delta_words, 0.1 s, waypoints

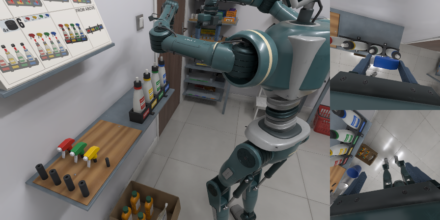R 211 256 996, 0 100 0, 87 0 49, 110. L -24 319 1070, -26 96 7, 36 3 93, 74. Base. Camera 611, 0 56 83, 100 -1 0

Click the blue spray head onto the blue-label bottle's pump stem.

R down 1 L right 5 down 5 away 36 tipaway 1 cw 1 tipright 1 close 12 B500500500
